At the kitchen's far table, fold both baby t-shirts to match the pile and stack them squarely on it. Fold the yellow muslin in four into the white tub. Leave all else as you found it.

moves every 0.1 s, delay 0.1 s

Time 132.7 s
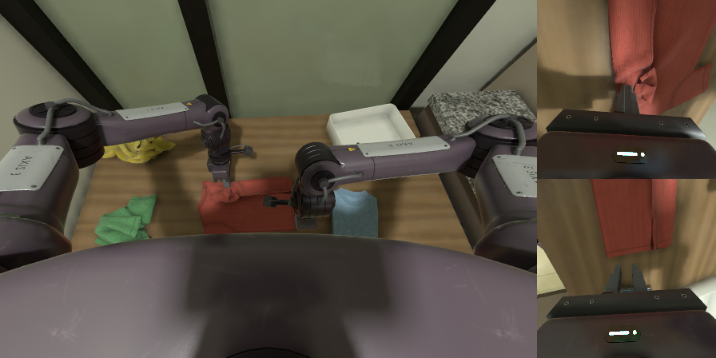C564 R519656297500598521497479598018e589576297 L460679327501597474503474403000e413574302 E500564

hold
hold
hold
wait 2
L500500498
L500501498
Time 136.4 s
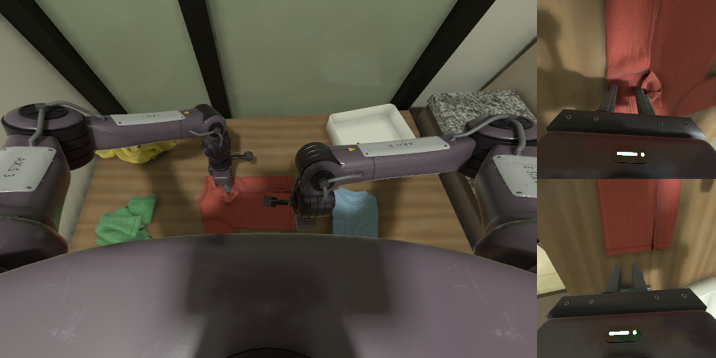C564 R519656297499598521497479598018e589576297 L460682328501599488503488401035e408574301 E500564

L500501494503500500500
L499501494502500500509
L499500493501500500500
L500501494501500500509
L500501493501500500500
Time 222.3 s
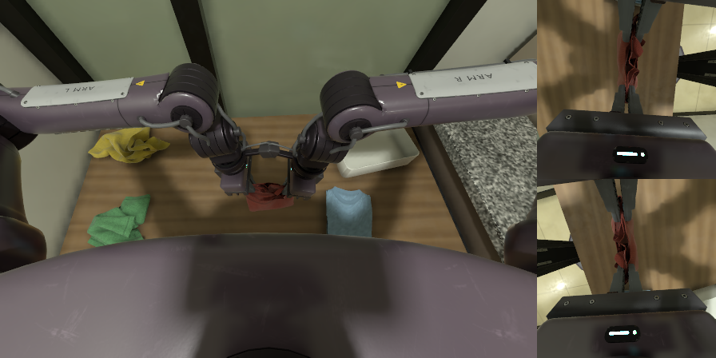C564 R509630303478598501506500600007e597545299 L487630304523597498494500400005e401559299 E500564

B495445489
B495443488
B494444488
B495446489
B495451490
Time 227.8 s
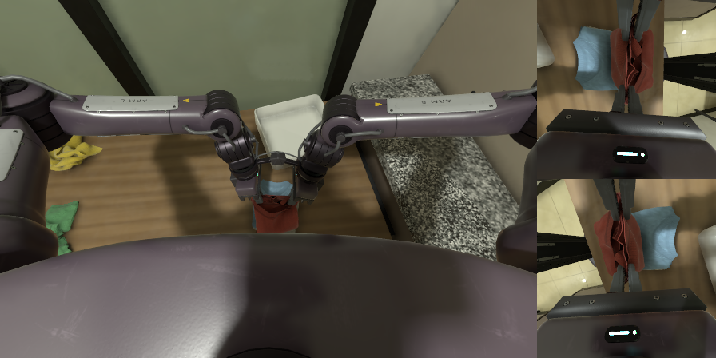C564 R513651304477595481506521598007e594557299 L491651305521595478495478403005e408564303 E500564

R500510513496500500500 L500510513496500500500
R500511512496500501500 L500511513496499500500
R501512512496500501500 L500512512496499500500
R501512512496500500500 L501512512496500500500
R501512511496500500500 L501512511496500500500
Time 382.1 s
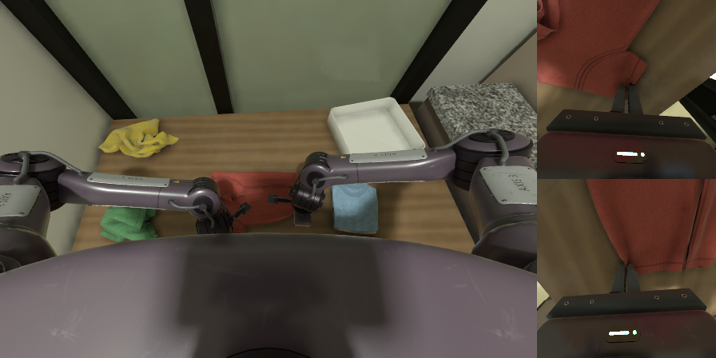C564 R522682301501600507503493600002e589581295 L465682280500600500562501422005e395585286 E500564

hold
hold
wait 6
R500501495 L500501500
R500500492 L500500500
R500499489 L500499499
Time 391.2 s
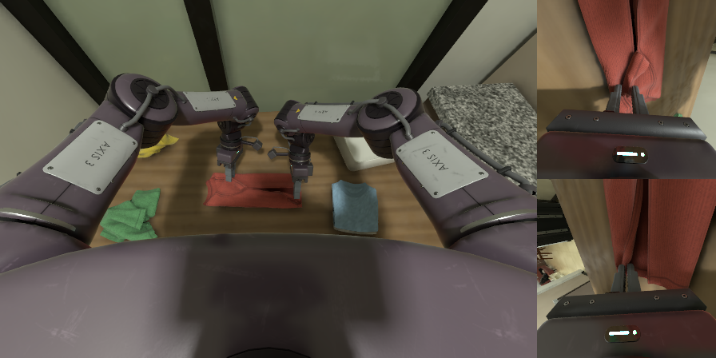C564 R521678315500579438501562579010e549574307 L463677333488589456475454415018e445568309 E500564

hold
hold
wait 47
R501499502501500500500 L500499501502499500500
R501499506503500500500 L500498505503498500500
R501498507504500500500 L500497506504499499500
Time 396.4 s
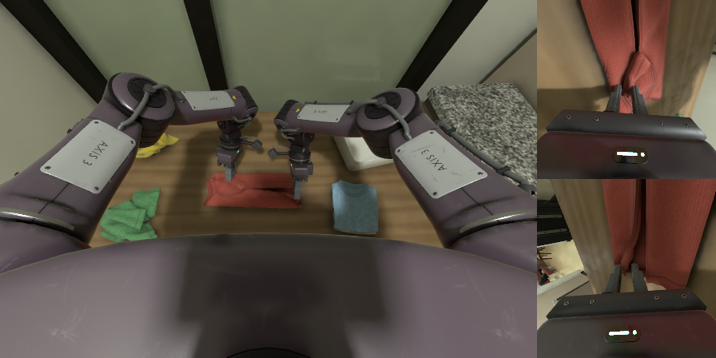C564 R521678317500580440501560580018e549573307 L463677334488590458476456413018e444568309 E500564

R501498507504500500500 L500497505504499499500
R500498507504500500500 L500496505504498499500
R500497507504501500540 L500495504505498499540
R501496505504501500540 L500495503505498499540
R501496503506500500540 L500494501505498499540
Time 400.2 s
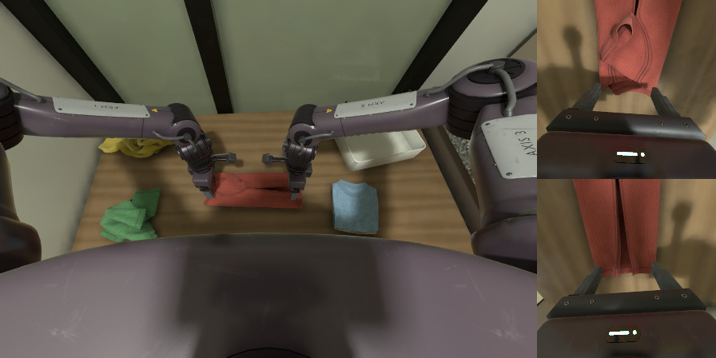C564 R517672325500600500502500600090e576561307 L449672326500600500498500400090e398557298 E500564

R500518499 L501518498
R500510498 L500510499
hold
hold
hold
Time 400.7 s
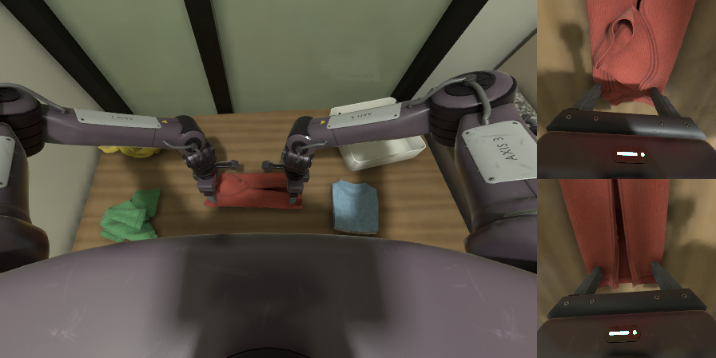C564 R517680324500600500502500600090e574565307 L450680326500600500498500400090e400562299 E500564

hold
R501500500 L500500499
R501502500 L500501499
hold
R500502498 L500501499
R500502499 L500502499
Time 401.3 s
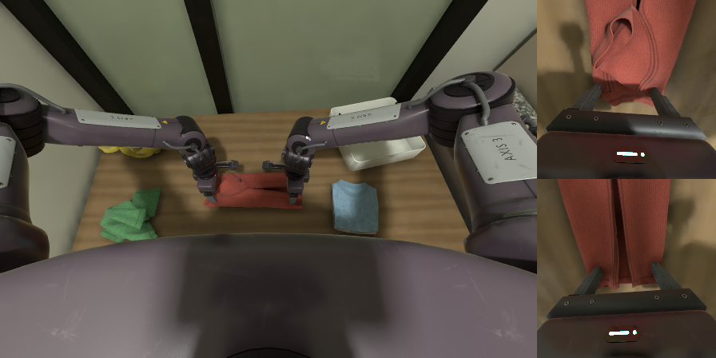C564 R517681325500600500502500600090e573566307 L450681326500600500498500400090e400562299 E500564

R500502499
R501502499
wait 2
L500501498
R502502503500496500500 L501501494499496500500
R504501508500492500500 L502500488499491500500
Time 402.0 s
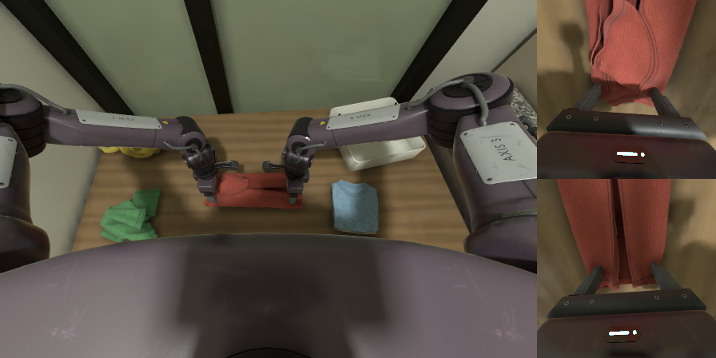C564 R517681325500600500501500600090e573566307 L450681326500600500498500400090e400562299 E500564

R504501511500490500500 L503501485500489500500
R503502512500489500500 L505501484500489500500
R502501512500489500500 L506501484500489500500
R502501511500489500500 L506501484500489500500
R502502512501489500500 L506501484499489500500
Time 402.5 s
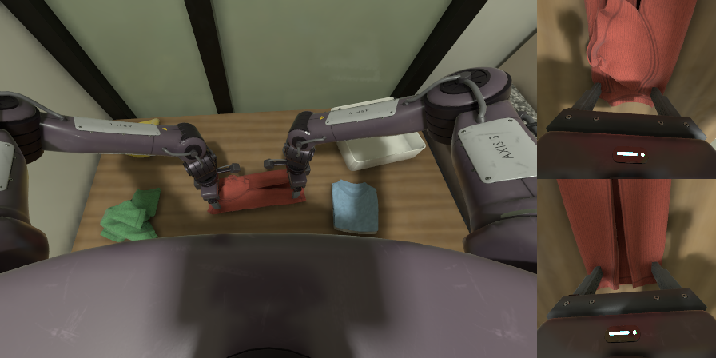C564 R518681330500600499483501599089e571564308 L452681319500600500517500401090e398564297 E500564

R501501512501489500500 L507501484499489500500
R500501511500488500500 L508501484500489500500
R499502511500488500500 L508501484500489500500
R499501510500489500500 L509501484500489500500
R499501510500489500500 L509501485500489500500
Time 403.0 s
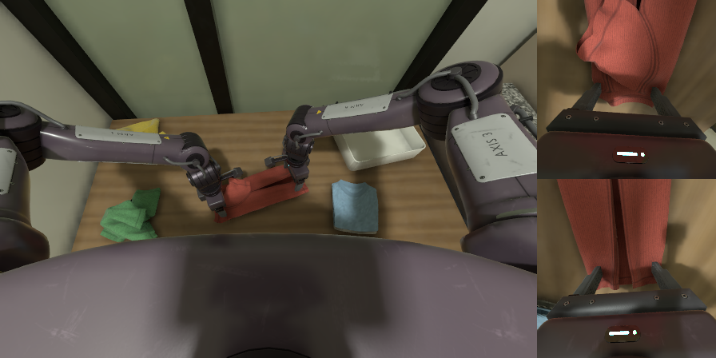C564 R518681337500600499461500592089e567563309 L456681311500600500539500408090e397568296 E500564

R498501510501489500500 L510501485499489500500
R497501510501489500500 L510502486499489500500
R497501510500489500500 L511501486500489500500
R496501509500489500500 L511501485500489500500
R495501509501489500500 L512502486500489500500
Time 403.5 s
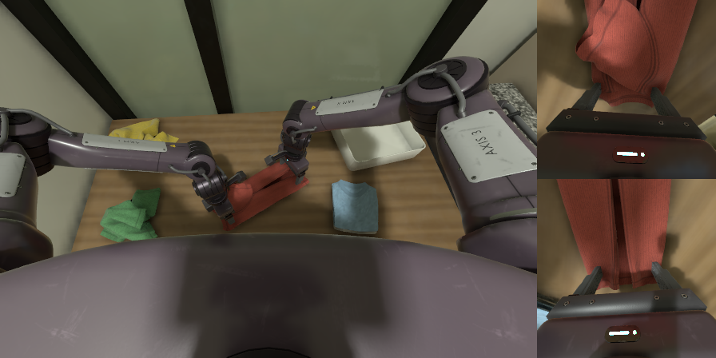C564 R517681342500600499445501583089e563562310 L460681305500600500555500417090e398571296 E500564

R495501509501489500500 L512502487500489500500
R495502508500489500500 L512501487499488500500
R495501507500489500500 L513501487499488500500
R494501507500488500500 L514502488500489500500
R493502507500488500500 L514501488500489500500
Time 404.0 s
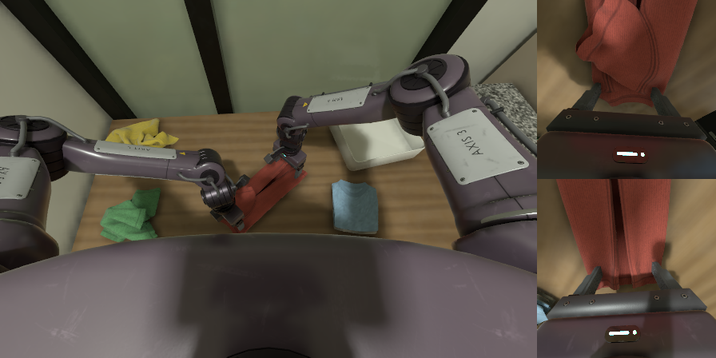C564 R514681347500600500427500569089e556562311 L467681298500600500573500432090e402576296 E500564

R493502506501489500500 L514501488500489500500
R493501505500489500500 L514501489500489500500
R492502505500489500500 L515501490499489500500
R492502504500489501500 L515501490499489500500
R492501503500489501500 L515501491500489500500
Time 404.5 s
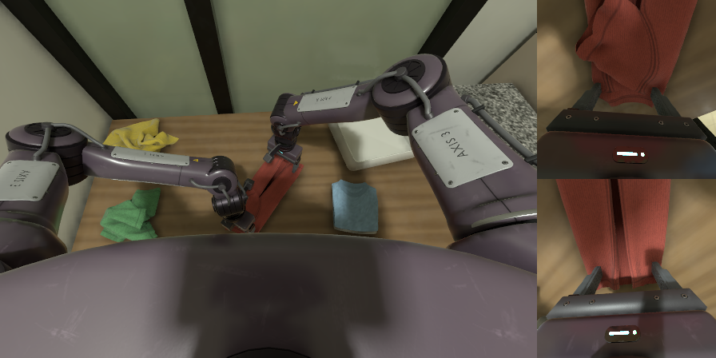C564 R510681351500600500416501554089e550562311 L473681293500600499584500446090e406580297 E500564

R491502503500488500500 L516501491500489500500
R490502503501488500500 L516501491500489500500
R490501502501489500500 L515502492500489500500
R490501502500489500500 L516501493500489500500
R490502501500489500500 L516501493500489500500
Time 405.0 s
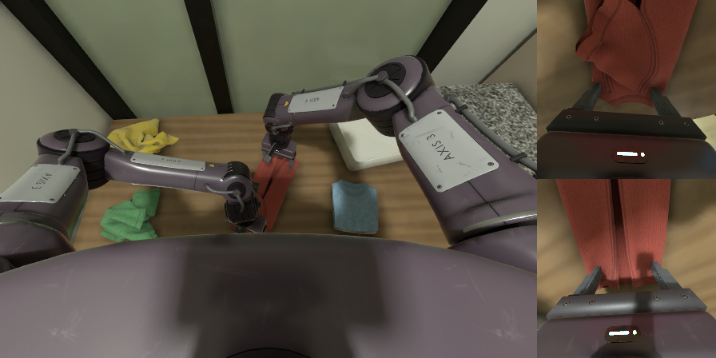C564 R505681353500600500406500535089e545562310 L481681289500600500594500465090e413585297 E500564

R491502500500489500500 L517501494500488500500
R490502499500488501500 L517501494500488500500
R490502499500488501500 L517501495500489500500
R490501499500489500500 L516501495500490500500
R493502499500493500500 L511501497500493500500
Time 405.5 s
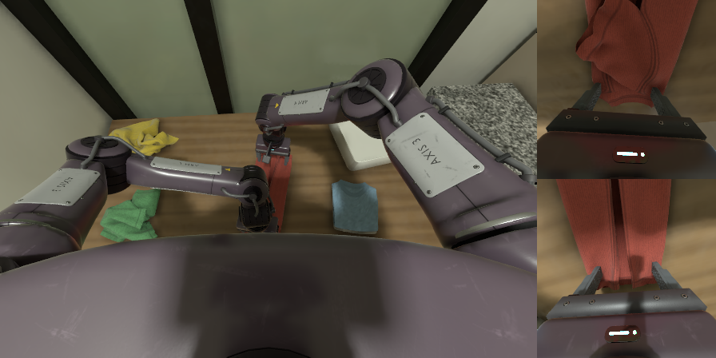C564 R500681354500600500401500513090e537563309 L491681286500600500599500487090e422591297 E500564

hold
R499501498
hold
hold
R500496498 L500496499
R500490498500501500500 L500490499500501500500
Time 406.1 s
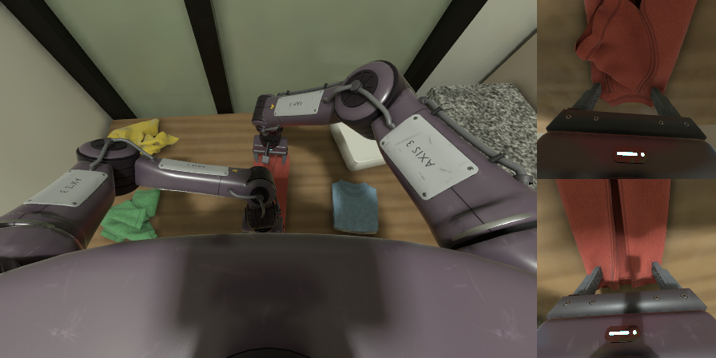C564 R499681354500600500400500509089e537563309 L493681286500600500600500491090e423591297 E500564

R501487499500503500500e507496501 L500487500500502500500
R501485499e510499501 L499485500500503500500
R501484498500502501500e510497502 L500485500e499489507
R502485499500503501460e508496502 L499487500501502500460e500487508
R502489499500505500460e506499501 L498489501501505500460e499486508
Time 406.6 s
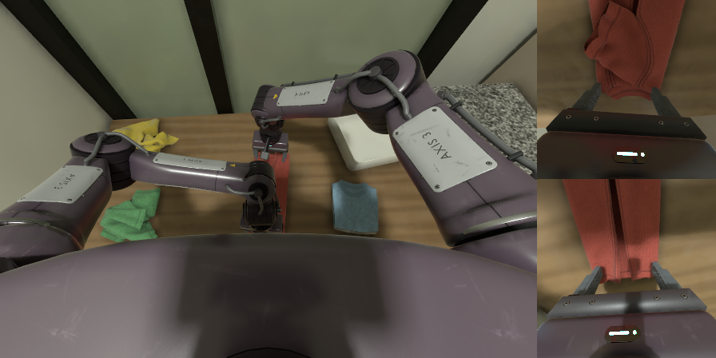C564 R499674353499600500401499513090e543559310 L492674286500600500599500487090e422586300 E500564

R502492498499508500460e505502500 L497490503501507499460e497486506
R504493499498511501500e507505500 L495491506501509499500e494482507
R506493499498512501500e509504500 L492491508502511499460e491482506
R509494499498514501460 L489491513502512499460
R511493500498515502462 L485492516502513499469
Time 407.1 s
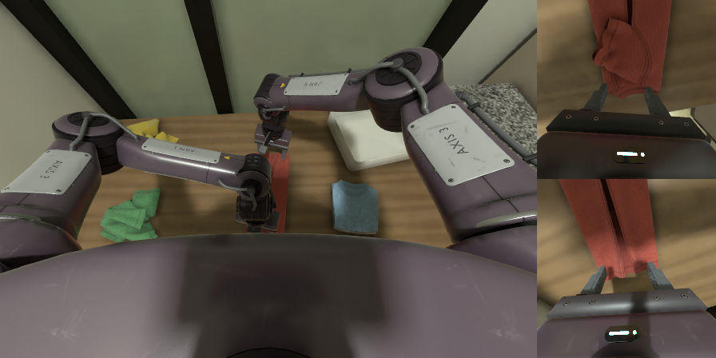C564 R501669353498600498405499531058e548559311 L489668289502600502596499471052e418578303 E500564

R513494500498515502500 L482492521503514499500
R513494500498515501500 L480493523503514499500
R514495500497515501500 L480493526502513498500
R514495501497515502500 L480494528502514498500
R513496501498516502500 L481495530503514499500
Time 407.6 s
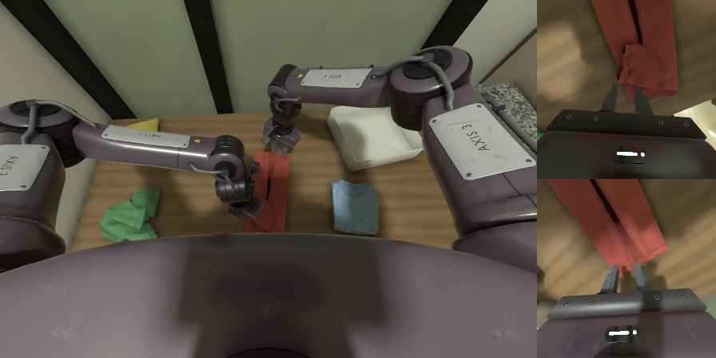C564 R508667354494600494418498557028e558559311 L478664303506600506585498447028e404570299 E500564

R513497500498516501500 L483495529503514499500
R510497500497516501500 L487496528503515499500
R507498500497516502500 L491497528503515499500
R504499500498515502500 L495498526502514498500
R502499500498514501500 L499499525501514498500
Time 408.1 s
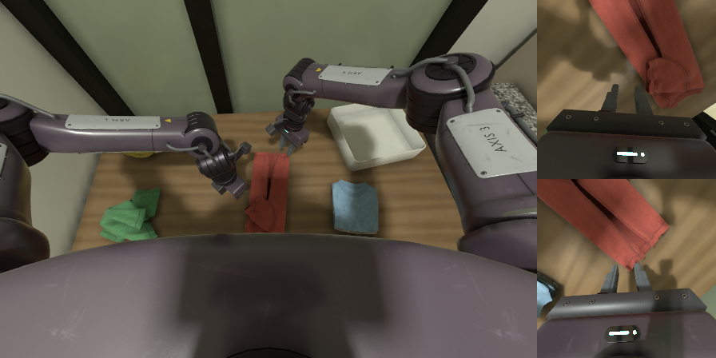C564 R513665355489599492437499578028e563561310 L471663317510599508569499427028e398565296 E500564

R500500500498513501500 L502500524501515498500
R500500500499513501500 L504501523500515498500
R501501499499513501500 L504502522500514499500
R500501499499512502500 L505502521500513499500
R500502500499512502500 L506503521500513498500
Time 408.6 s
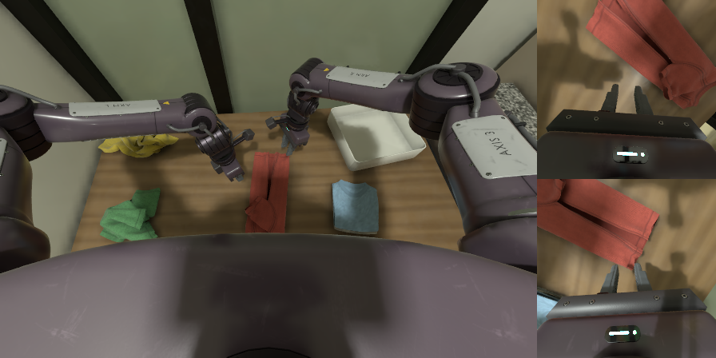C564 R513666356485599493462501592028e567564309 L472663332516599505544497410028e402564299 E500564

R499502500499512501500 L507503521500513498500
R499503499499511501500 L508504521500513498500
R499503499499510501500e497501500 L509504520500512498500e522498512
R500503499499510501500 L510504519500511499500
R499503500499510501500 L510504519500511499500
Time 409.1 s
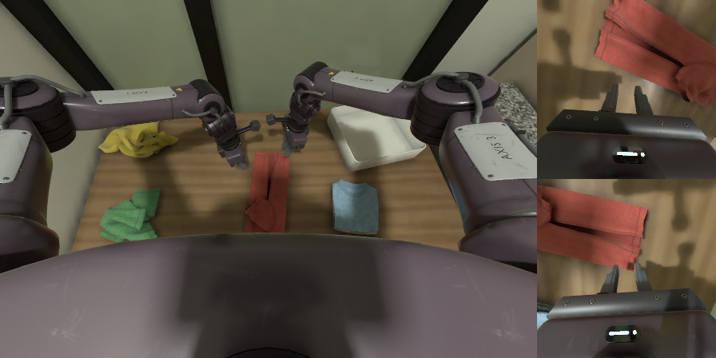C564 R512668356481598494480502598028e568566308 L476666343520598500523495403028e409563303 E500564

R499504499499510501500 L511505517500511499500
R498503499499509501500 L511506516500510499500
R499503499499508501500 L511506515500509499500
R499504499499508501500 L511506515500509499500
R499504499499508501500 L511505514500508499500
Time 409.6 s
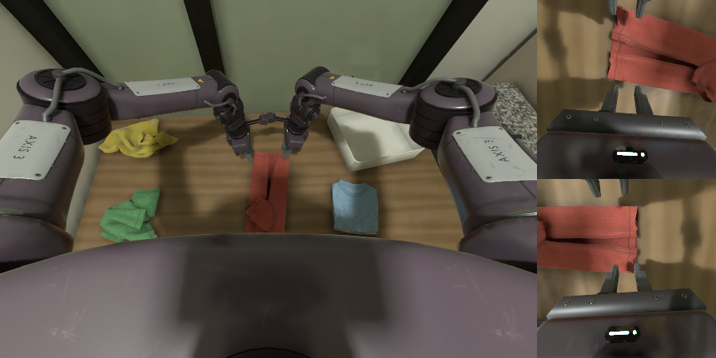C564 R511670357479598495498504600028e568568307 L482669353521598495503494400028e423565308 E500564

R499503499500507501500 L511504512501507499500
R500501499500504501500 L507502507501505499500
hold
hold
hold
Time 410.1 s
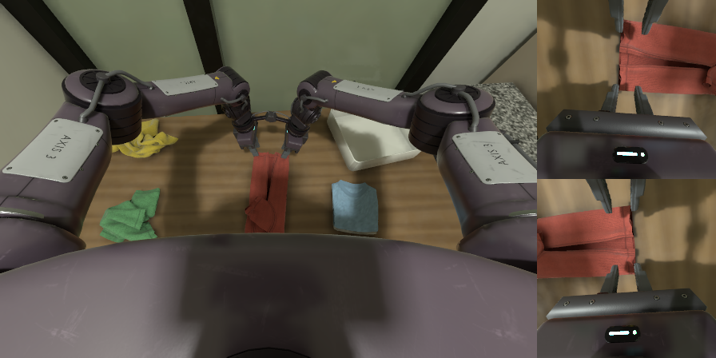C564 R511672357476597497508505600028e569570306 L486671359522597493491495401028e433566309 E500564

hold
hold
L500499498
hold
hold
R501507500500500499500 L504507498500499500500
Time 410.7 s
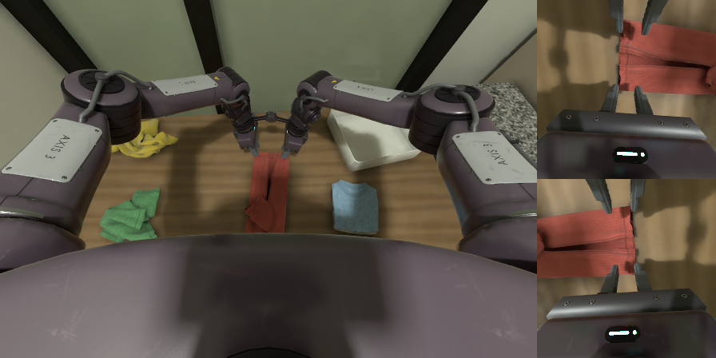C564 R511672357476597497508505600028e569570306 L486671359522597493492495400028e433566309 E500564

R502515502 L507515498
R502518502 L506518498
R501517501 L502517500
R500510498 L500510498
R499502498501499500500 L499502498
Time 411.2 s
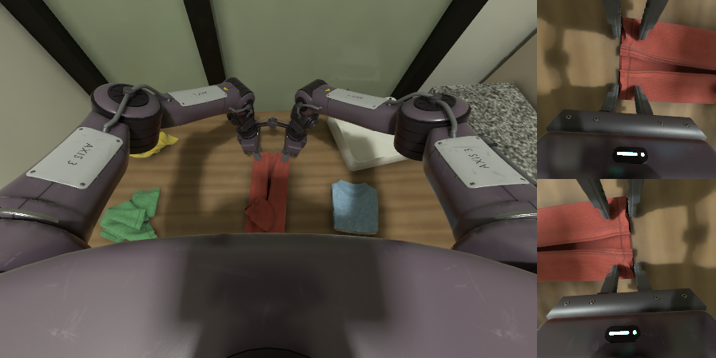C564 R511680358477597496508506600028e564574306 L488680359522597493492494400028e439571308 E500564

hold
hold
hold
R500500499 L500501498
R500502498 L500502498
R499503498 L500502497
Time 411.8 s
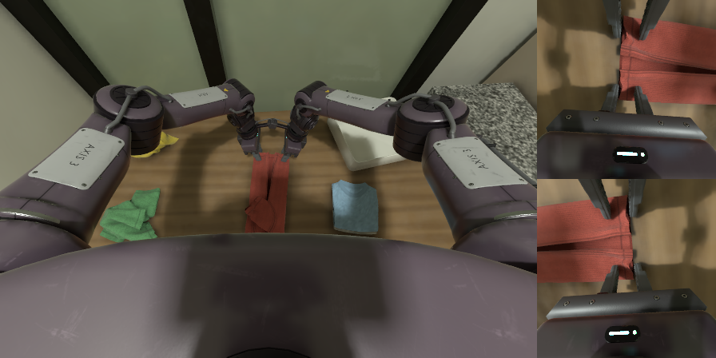C564 R511680358477597497507505600028e564575306 L488680359522597493493495400028e439572308 E500564

R499503498 L501502498
R499503498 L501503498
R499503498
L500502497500500500500
hold
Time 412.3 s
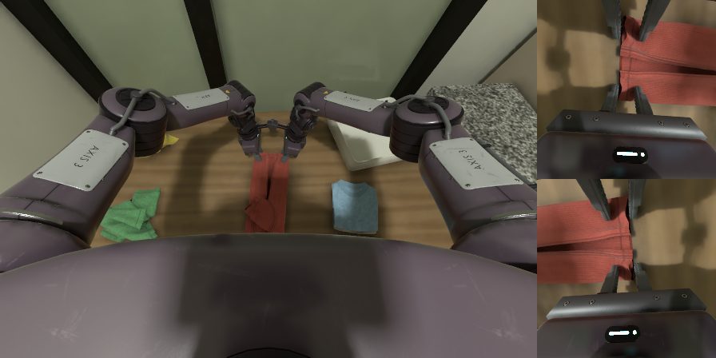C564 R511681359477597497507505600028e562576307 L489681360522597494493495400028e441573308 E500564

hold
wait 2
R499503497500500500494 L500502497500500500494
hold
hold
L500501497499500500500
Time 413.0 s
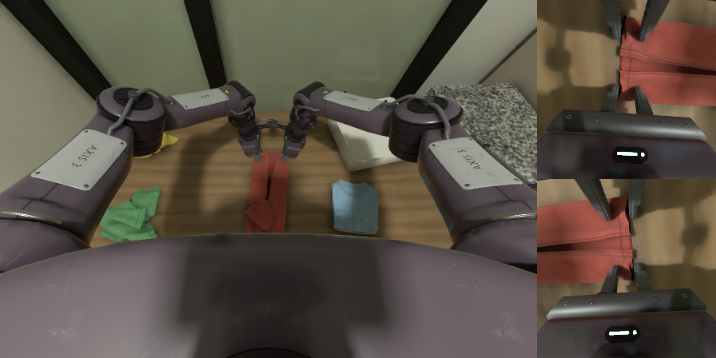C564 R511681359477597496507505600028e562576306 L488681359522597494493496400025e440573308 E500564

hold
R500503498
R500502498501500500494 L500502497500500500494
R500503498
R500503498 L499501497
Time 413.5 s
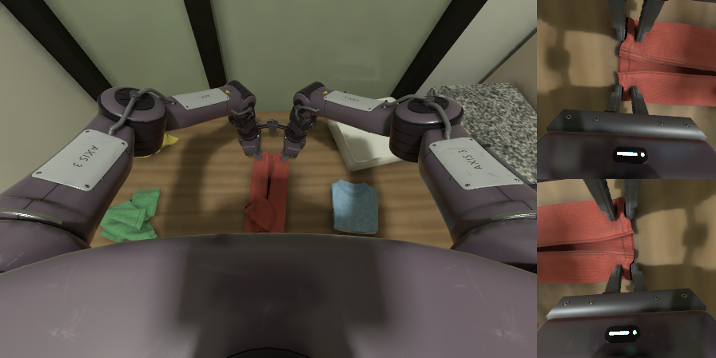C564 R511681358477597496507505600017e563575306 L489681359522597494493495400017e440573308 E500564

hold
R500503498500500500494 L500502498500500500494
L499502497
hold
hold
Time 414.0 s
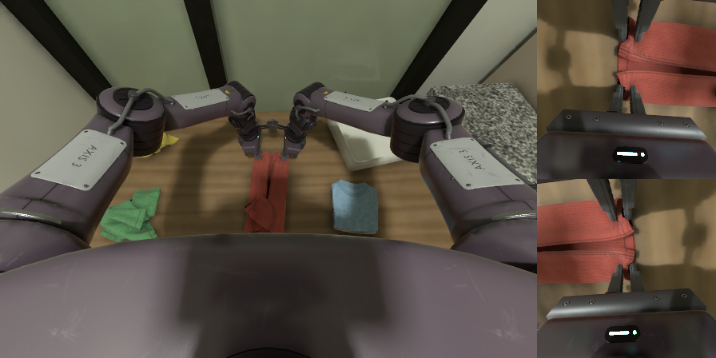C564 R511681358477597496507505600011e563576307 L489681359522597494493495400011e440573308 E500564

R500503498500500500496 L500501498499500500496
L499501497
hold
hold
R500503498
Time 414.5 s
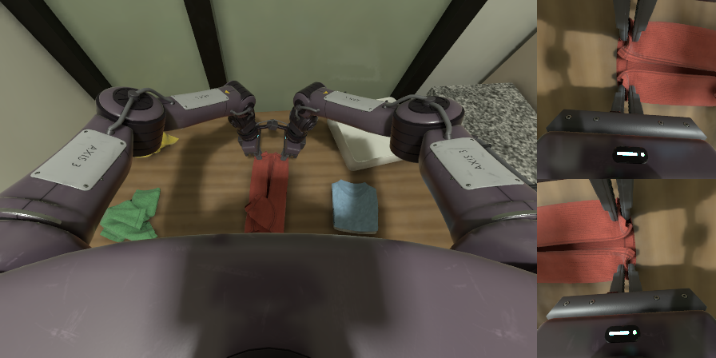C564 R511681358477597496507506600006e563576306 L489681359522597493493495400006e440573308 E500564

L500502497
R500503497
L499501497
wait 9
L500502497
hold
L499501497
hold
hold
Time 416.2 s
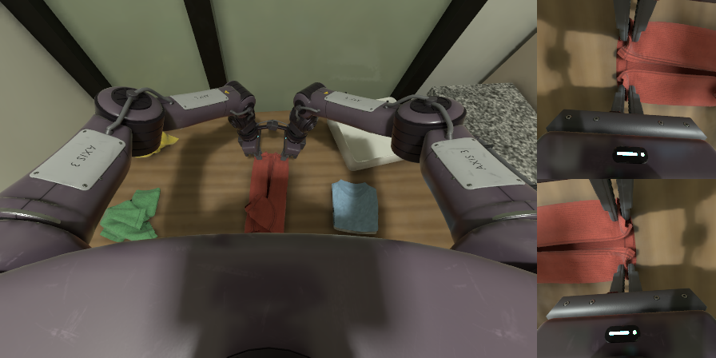C564 R511681357477597496507505600006e563575306 L489681358522597493493495400006e439573308 E500564

hold
L500502498
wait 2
R500504498
L499501497
hold
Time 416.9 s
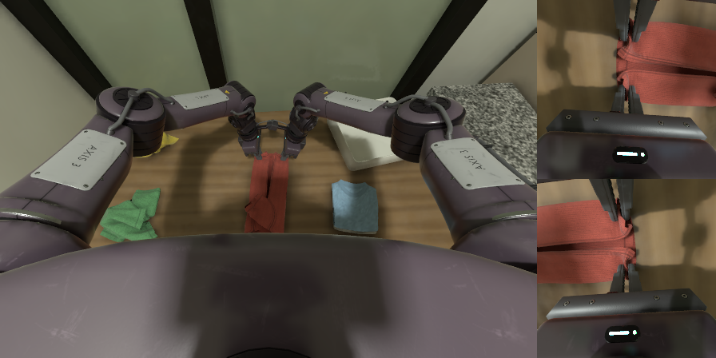C564 R511681358477597496507505600006e563576306 L489681359522597493493495400006e439573308 E500564

R500503498 L500502498
hold
hold
hold
L499501498
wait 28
R500497494502500499500 L499496495501500500500
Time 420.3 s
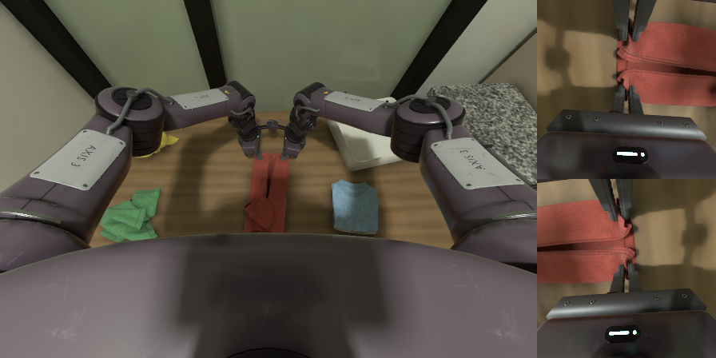C564 R511681358477597496507506600006e563576306 L489681358522597493493495400006e439573308 E500564

R500491491503501499500 L499491492503500500500
R500487490504501500495 L499486490504500500500
R499484489504500500500 L499483488504500499500
R499484488504500500500 L499483488504500499500
R499484487504500500500 L499484488503500500500
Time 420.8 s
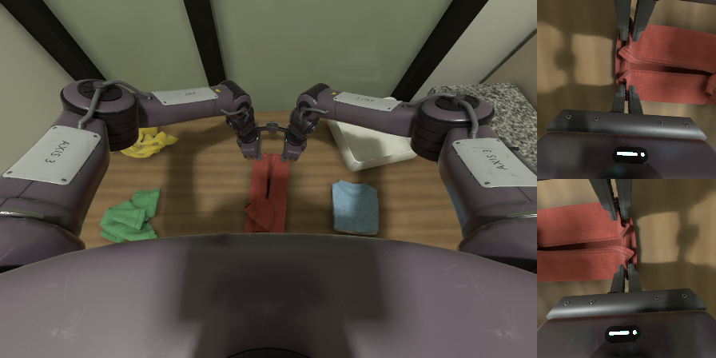C564 R511676353478598501508500600003e572573304 L488676354522597498493500400005e428569308 E500564

R499484486504500500500 L499484487504500500500
R500484486505500499500 L499483486505500500500
R500483484505500499500 L498483484505500499500
R499482483505500500500 L498483483505500499500
R499483482505499500500 L498483482505500500500
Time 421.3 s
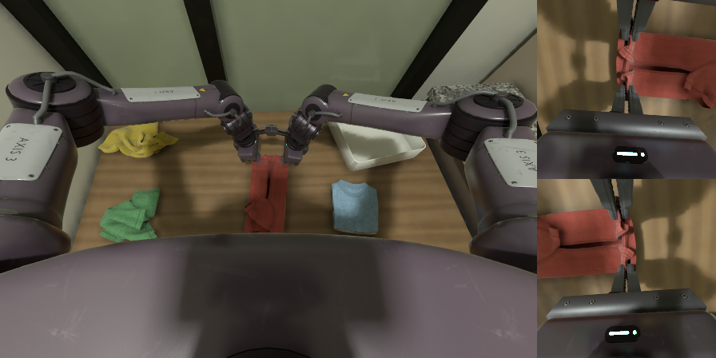C564 R510666345479597511508491599003e585569301 L487666346523597507493509401005e414564305 E500564

R499484481506499499500 L498484480505500500500
R499485480506500499500e511493496 L498485479505500499500e485491495
R499485478505500500500e510493496 L498485479506500499500
R499486477505500500500 L498485477506500500500
R498486476506500499500 L498486476505500500500
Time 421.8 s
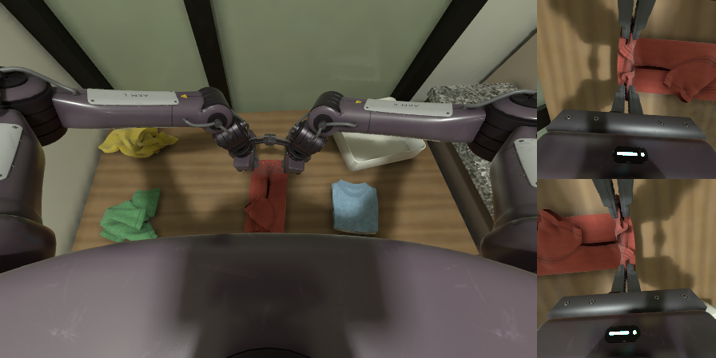C564 R510658336479596520507481598003e591566299 L487658337524596517493519402005e406560303 E500564

R498487474506500499500 L498487475505500500500
R498488474505500500500 L498489474505500500500
R498492474505500500500 L498492473505500500500
R498496473506500499500 L498495473506500500500
R498500473506500499500e498504500 L499500473506500499500
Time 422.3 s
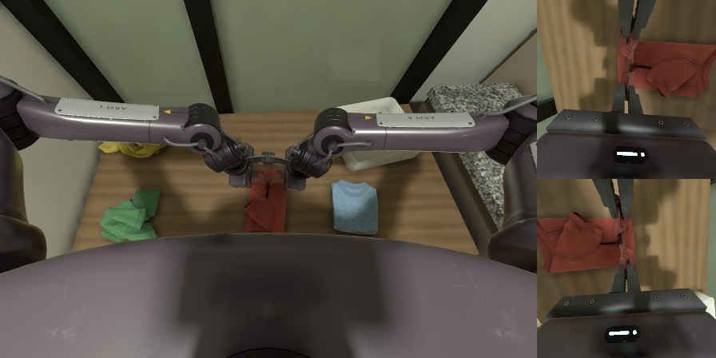C564 R509652321480593531507470595003e595566297 L485651322524593528493530405005e398559299 E500564

R498504473505500500500e497504500 L499504473505500499500
R497507474505500500500e497510499 L498507474505500500500
R498509474505500499500e495513500 L498510474505500500500
R499511474505500499500 L499511475505500500500
R498511476505500500500 L499511475504500500500e499510498
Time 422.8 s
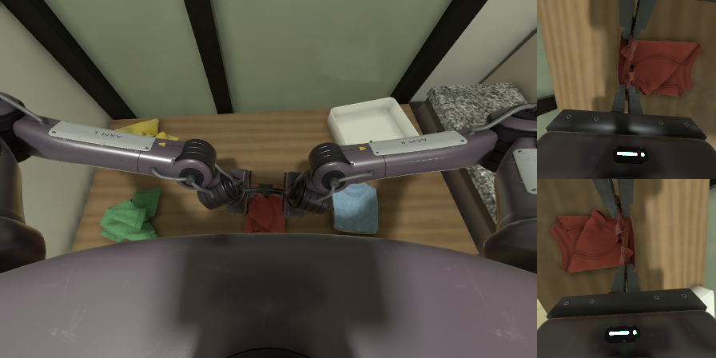C564 R508655307481589540507460591003e592572296 L485655308525590537494540408005e396564296 E500564

R498512477504500500500 L499512477504501499500e499507497
R498513479503499500500 L499513479504501499500e500506497
R498514480503499500500 L499514480503500500500e504506502
R499515482503500500500 L499515481503500500500e509505505
R499515483503500500500 L499515483e510505505
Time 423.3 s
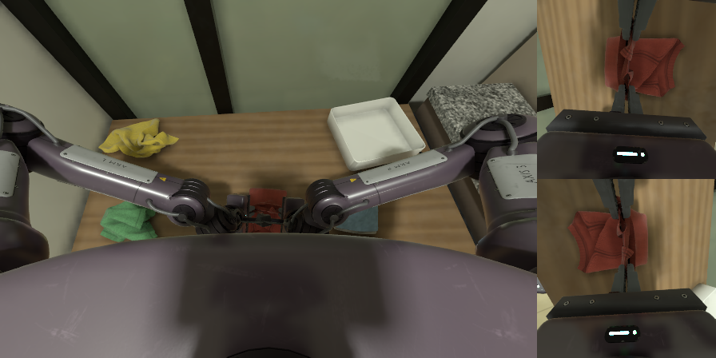C564 R507662297481587546506454589003e590575297 L484661298525587542494545411005e397568296 E500564

R499515485503500500500 L499514484502500499500e514506506
R499514485502500500500 L499514485503500499500e518505510
R500514486502500500500 L499514487e518508508
R500513488502500500500 L501513488502500499500e504520495
R499513488502500499500 L500513488e493531482
